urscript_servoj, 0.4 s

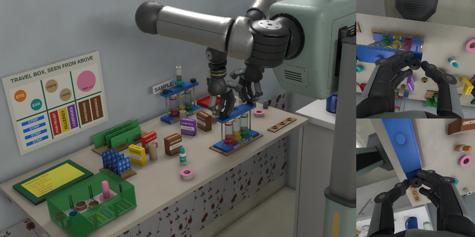R joints 116 16 -127 129 -54 0 -153, 386 -87 1066, 5 -1 -100, 98 -21 5, 25, tips 0 -20 145, 23 11 145, 0 23 147, -23 14 145. L joints 103 27 -112 126 -67 -1 99, 387 83 1067, 0 -6 -100, -3 100 -6, 26, tips 0 20 145, 23 -13 145, 0 -23 148, -23 -13 145. Torso joints 900. Base. Camera -643 1193 1759, 68 -59 -42, -68 -73 -6
servoj([2.0220, 0.2875, -2.2161, 2.2484, -0.9384, -0.0043, -2.6685]) # right
rq_move(204) # right
set_thumb([0.000, -0.020, 0.145]) # right
set_index([0.023, 0.011, 0.145]) # right
set_middle([0.000, 0.023, 0.147]) # right
set_ring([-0.023, 0.014, 0.145]) # right
servoj([1.7916, 0.4668, -1.9593, 2.2062, -1.1669, -0.0150, 1.7287]) # left
rq_move(203) # left
set_thumb([0.000, 0.020, 0.145]) # left
set_index([0.023, -0.013, 0.145]) # left
set_middle([0.000, -0.023, 0.148]) # left
set_ring([-0.023, -0.013, 0.145]) # left
set_torso([0.900])
set_base([0.000, 0.000, 0.0000])

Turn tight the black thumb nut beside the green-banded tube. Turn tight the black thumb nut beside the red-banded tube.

servoj([2.0213, 0.2809, -2.2181, 2.2558, -0.9429, -0.0288, -2.6511]) # right
rq_move(183) # right
set_thumb([0.000, -0.027, 0.144]) # right
set_index([0.023, 0.024, 0.146]) # right
set_middle([0.000, 0.026, 0.147]) # right
set_ring([-0.023, 0.024, 0.146]) # right
servoj([1.7853, 0.4793, -1.9585, 2.2106, -1.1548, -0.0271, 1.7196]) # left
rq_move(185) # left
set_thumb([0.000, 0.027, 0.145]) # left
set_index([0.023, -0.025, 0.146]) # left
set_middle([0.000, -0.026, 0.146]) # left
set_ring([-0.023, -0.025, 0.146]) # left
set_base([0.000, 0.000, -0.0003])
